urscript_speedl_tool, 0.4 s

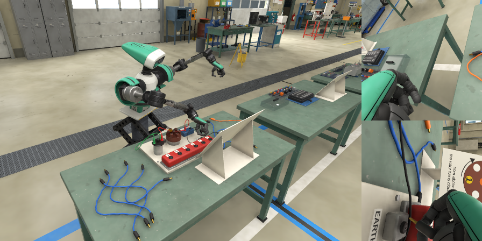R 181 851 1325, -1 70 -71, 100 0 -1, 0, tips 17 42 107, 19 51 108, 6 44 64, -9 41 57, -21 41 52. L 330 593 1839, 0 100 -1, -99 0 11, 16, tips 18 -25 106, 17 -68 108, 6 -44 74, -10 -40 66, -21 -39 60. Base. Camera 917, 2 48 88, 100 -4 0

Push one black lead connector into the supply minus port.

speedl(in_tool([0.009, 0.000, 0.007, 0.04, 0.00, 0.04]), a=5) # right
rq_move(253) # right
set_thumb([0.000, 0.000, 0.000]) # right
set_index([0.000, 0.000, 0.000]) # right
set_middle([0.000, 0.003, -0.002]) # right
set_ring([-0.002, 0.005, -0.003]) # right
set_little([0.000, 0.000, 0.000]) # right
speedl(in_tool([0.000, 0.000, 0.000, 0.00, 0.00, 0.00]), a=5) # left
rq_move(213) # left
set_thumb([0.000, 0.000, 0.000]) # left
set_index([0.000, 0.000, 0.000]) # left
set_middle([0.000, 0.000, 0.000]) # left
set_ring([0.000, 0.000, 0.000]) # left
set_little([0.000, 0.000, 0.000]) # left
set_base([0.000, 0.000, 0.000])
